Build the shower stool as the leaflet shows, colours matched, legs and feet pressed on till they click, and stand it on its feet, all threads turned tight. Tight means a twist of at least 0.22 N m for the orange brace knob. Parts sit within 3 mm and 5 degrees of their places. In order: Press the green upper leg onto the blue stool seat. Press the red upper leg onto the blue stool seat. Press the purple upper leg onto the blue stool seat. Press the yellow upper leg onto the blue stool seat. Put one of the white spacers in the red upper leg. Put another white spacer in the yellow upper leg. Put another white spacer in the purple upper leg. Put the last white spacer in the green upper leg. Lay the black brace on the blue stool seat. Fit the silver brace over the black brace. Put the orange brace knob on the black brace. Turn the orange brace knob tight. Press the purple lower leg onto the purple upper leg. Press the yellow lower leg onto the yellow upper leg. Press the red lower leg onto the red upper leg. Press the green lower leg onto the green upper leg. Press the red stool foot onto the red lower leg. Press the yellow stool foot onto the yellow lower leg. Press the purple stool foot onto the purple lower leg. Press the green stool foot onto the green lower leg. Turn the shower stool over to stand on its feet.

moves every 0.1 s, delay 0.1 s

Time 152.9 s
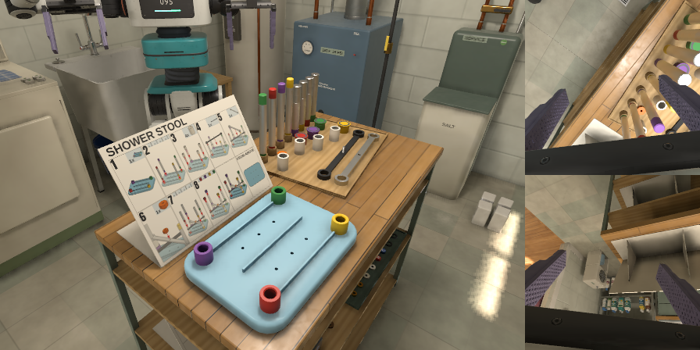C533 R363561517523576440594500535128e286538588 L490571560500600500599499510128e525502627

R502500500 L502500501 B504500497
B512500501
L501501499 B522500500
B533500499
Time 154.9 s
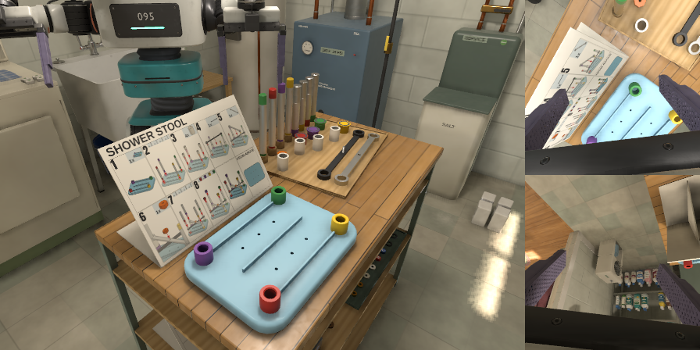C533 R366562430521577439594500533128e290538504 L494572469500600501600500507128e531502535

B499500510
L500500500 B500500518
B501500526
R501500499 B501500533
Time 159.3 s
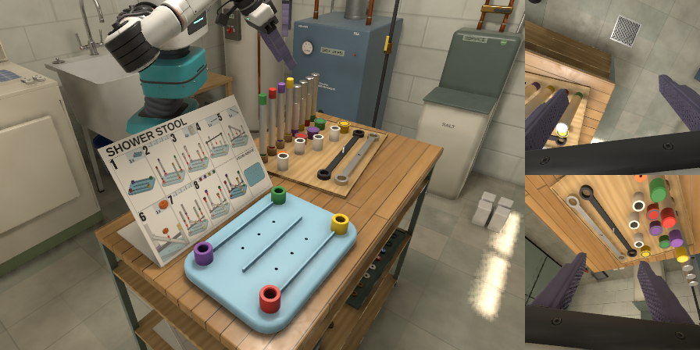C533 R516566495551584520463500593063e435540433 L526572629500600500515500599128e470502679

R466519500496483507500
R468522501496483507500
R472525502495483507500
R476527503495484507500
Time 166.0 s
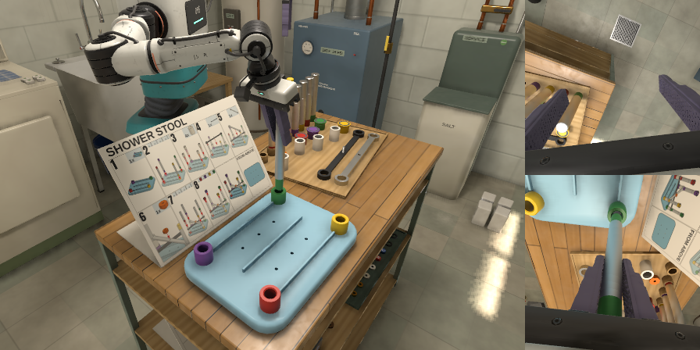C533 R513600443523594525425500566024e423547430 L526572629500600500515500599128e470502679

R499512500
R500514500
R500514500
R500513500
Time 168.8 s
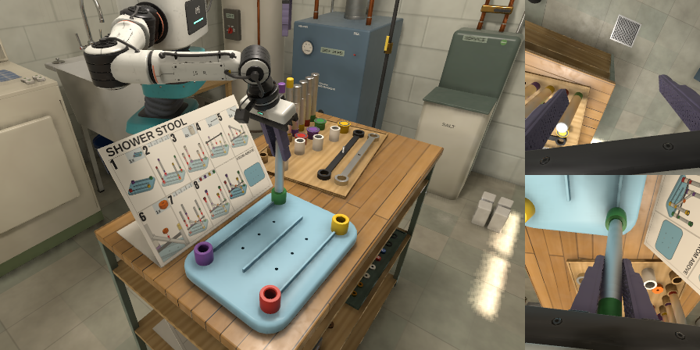C533 R513611443524594526426500567024e422549430 L526572629500600500515500599128e470502679

R500500500500500500514
hold
hold
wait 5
R497491498499500501500
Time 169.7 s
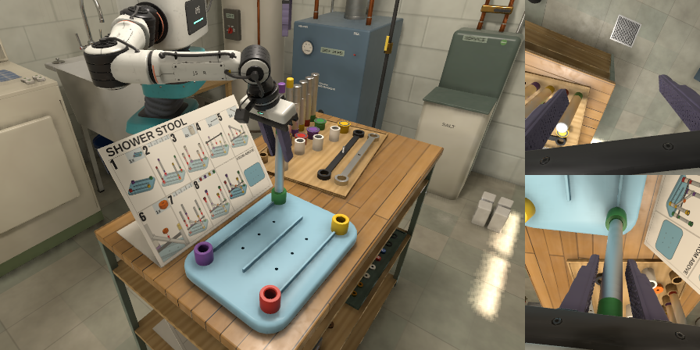C533 R513611443524594526426500567038e422549430 L526572629500600500515500599128e470502679

R495482495499500501508
R493480493
R491483490
R483484485
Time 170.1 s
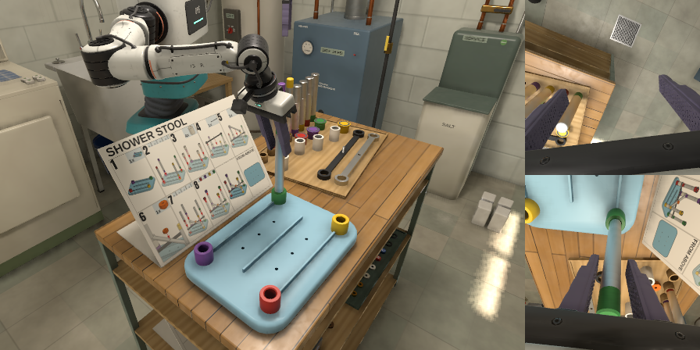C533 R511605441523594525426500567046e421548430 L526572629500600500515500599128e470502679

R474482482
R471480490
R473480504500499500500
R478479523501497500500
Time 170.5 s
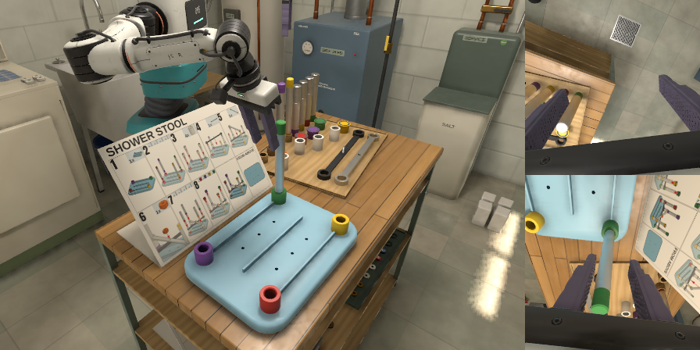C533 R501597435523594525426501567046e412545430 L525571629500600500515500599128e470502679

R484479539502495499500
R490481549504493498500
R495484554505492497500
R500488556505491497500
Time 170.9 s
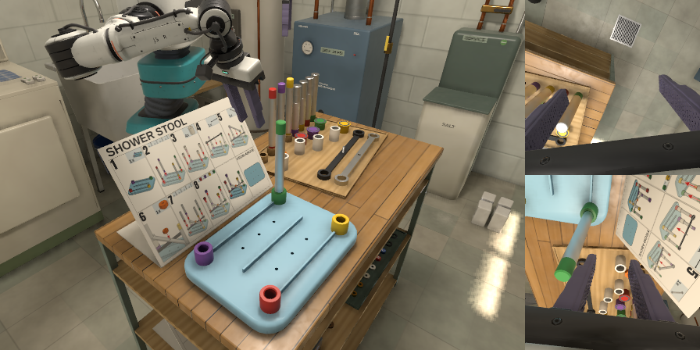C533 R494588450524593529421501562046e405543430 L525572629500600500515500599128e470502679

R505493556506490497500
R510501556506490497500
R513509554506490497500
R515519550506490498500
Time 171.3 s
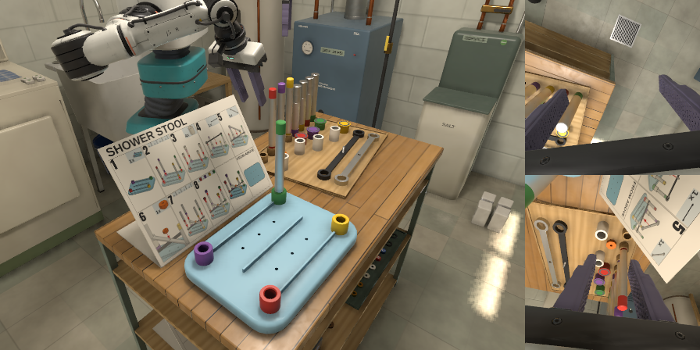C533 R496585474523589539414501550046e410544430 L525572629500600500515500599128e470502679

R516527545506491498500e526507500
R515534541506491497500e523508502
R513537537505491497500e523511503
R511538533505493498500
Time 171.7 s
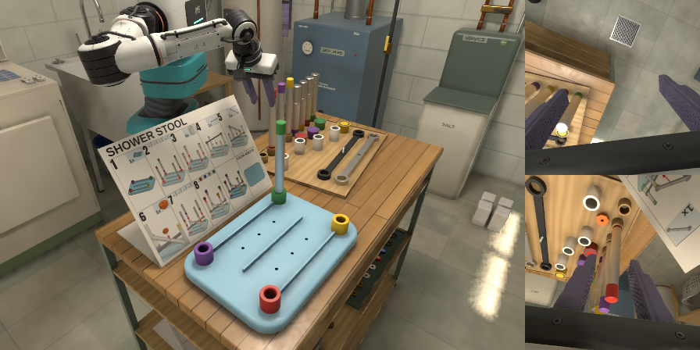C533 R502596495520585549407500537046e421548430 L526572629500600500515500599128e470502679

R509535527504495498500
R506526519502497499500
R504517511
R502508504
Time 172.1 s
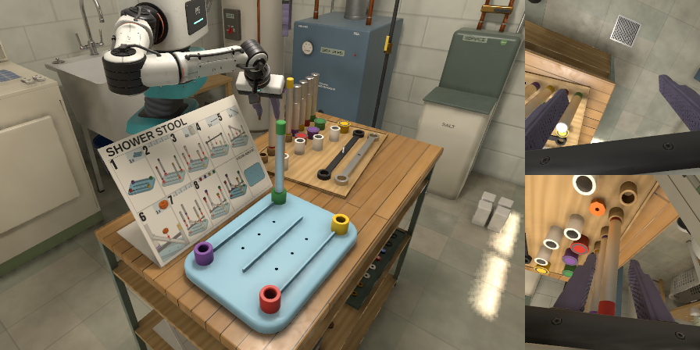C533 R506610507517582555404500529046e430553432 L526572629500600500515500599128e470502679

hold
R500500500
hold
hold
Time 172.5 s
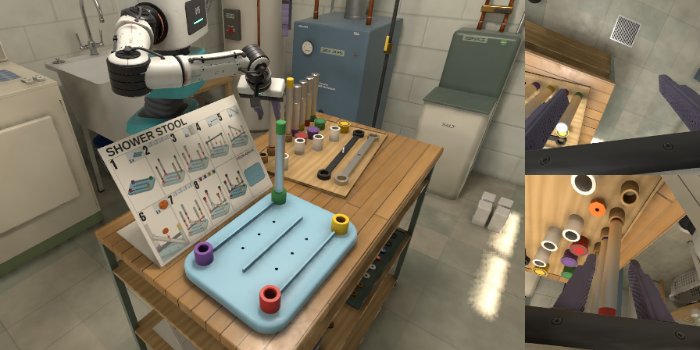C533 R507612508517582555404500529046e431554432 L526571629500600500515500599128e470502679

R500505502
R501510506
R502515509
R503517511
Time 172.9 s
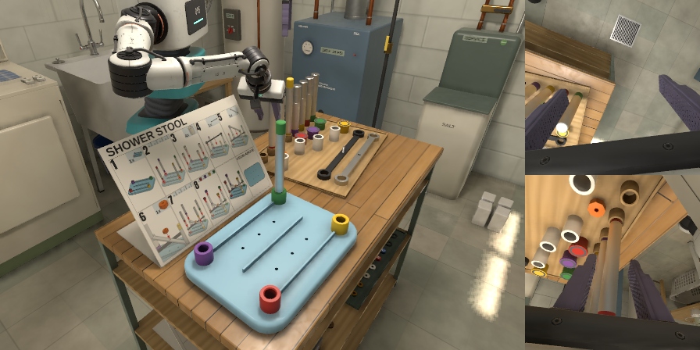C533 R507615509517582555404500529046e432555433 L525572629500600500515500599128e470502679

R503518511
R503518512
R504518512
R503517512500499500500
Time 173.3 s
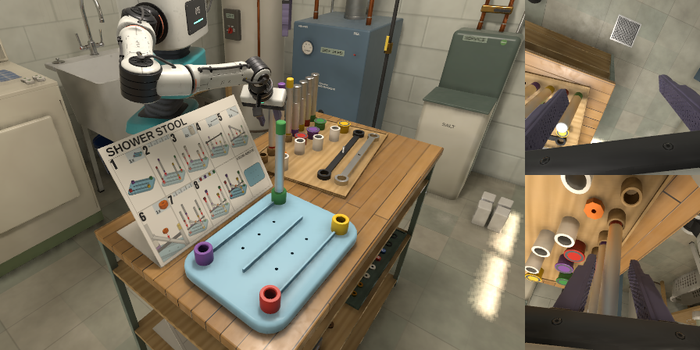C533 R508622514517582555404500529046e436558434 L526572629500600500515500599128e470502679

R502514509
R502511506
R501506504
hold
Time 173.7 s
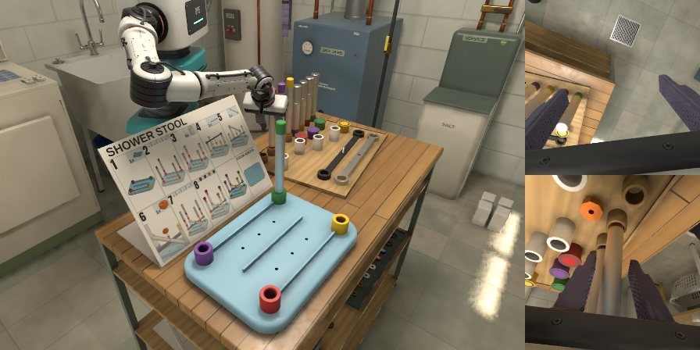C533 R509629518516582555404500528046e439562436 L526572629500600500515500599128e470502679

hold
R500500499500500500460
R501500499500500500460
R501500500500500500460
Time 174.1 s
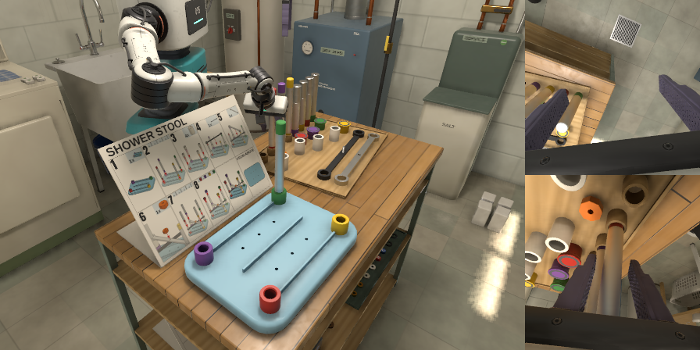C533 R509629519516582555404500528046e439562436 L526572629500600500515500599128e470502679

R500499501500500500460
R500500500500500500476
R500500500
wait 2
R500492500
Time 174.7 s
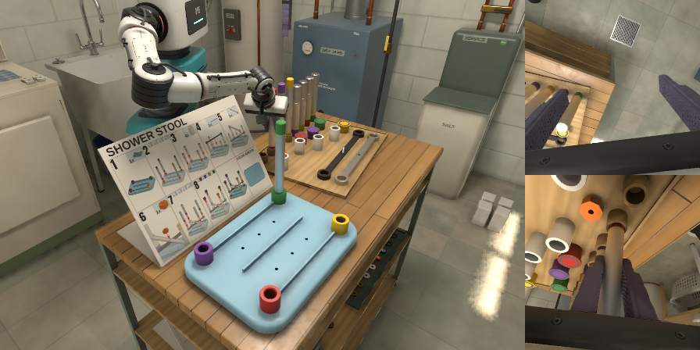C533 R510629519516582555404500528024e440562436 L526572629500600500515500599128e470502679

R500483500e500491498
R500477500e499488497
R500475499
R499475493500500500500
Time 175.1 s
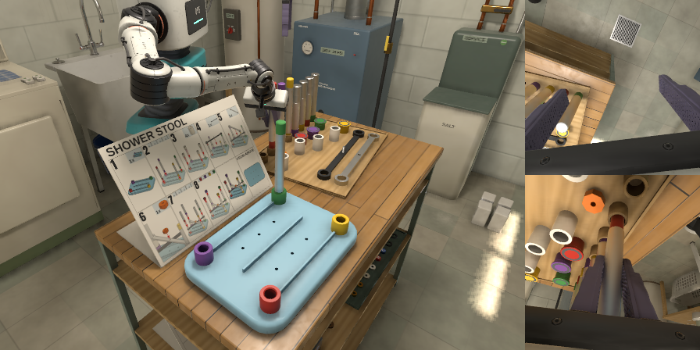C533 R510623519516582555404500528024e439559436 L526571629500600500515500599128e470502679

R498477484500501500500
R498475472500505500500
R497472463500509500500
R495471458500513500500
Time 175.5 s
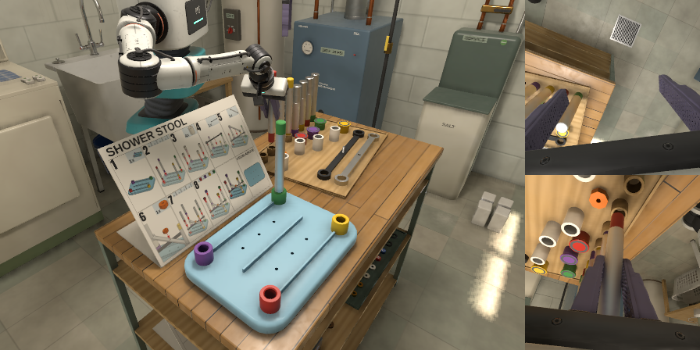C533 R509612512518582554405500532024e434554433 L526572629500600500515500599128e470502679

R495473456500516500500
R495475455501518500500
R494477454500518500500
R493479453500518501500
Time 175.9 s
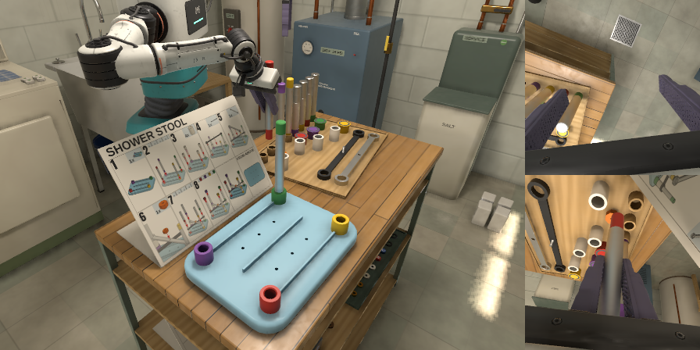C533 R507600493531581549415500553024e417548430 L526572629500600500515500599128e470502679

R492481452500518501500
R491484451500518500500
R489486450500518500500
R488490450500518500500e468496506
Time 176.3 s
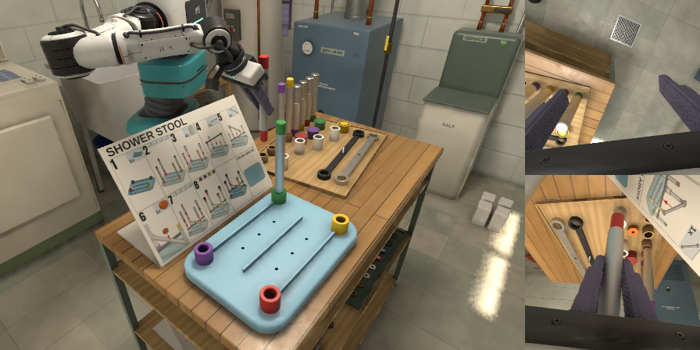C533 R503592471543582539433500574024e400543431 L526572629500600500515500599128e470502679

R488494449500518500500e472496508
R488497448500518500500e475495508
R488500448499518501500
R491500448499519500500
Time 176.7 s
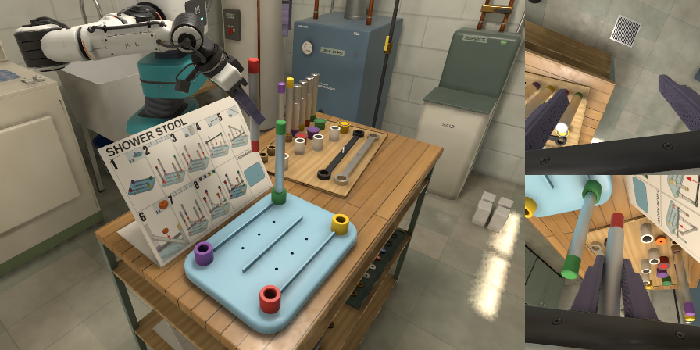C533 R497589449552581526456499590024e387540434 L526572629500600500515500599128e470502679

R493502447500519500500
R495504446500518500500
R498505446499518500500
R501504446499519500500
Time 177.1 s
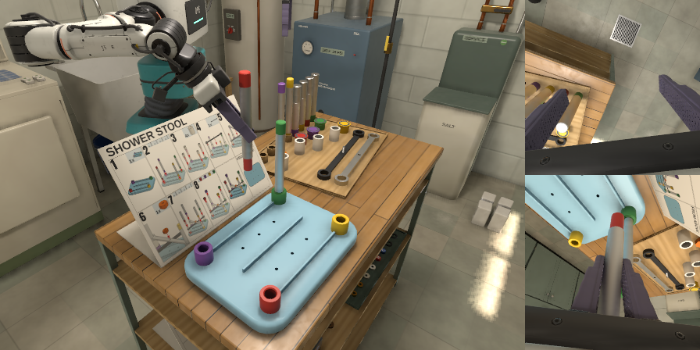C533 R494589426557581511482499598024e383539436 L525572629500600500515500599128e470502679

R504504447500518500500
R507504447500518500500
R509504446499519500500
R511504447499519500500
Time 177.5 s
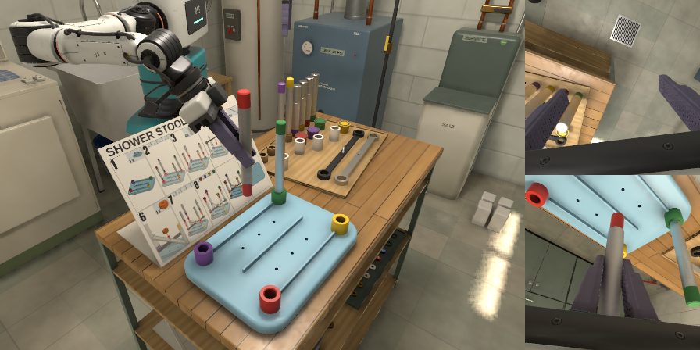C533 R495592402558582496509499600024e387539435 L526572629500600500515500599128e470502679

R512506448499519500500
R513508449499519500500
R514510449499518500500
R514515451499517500500
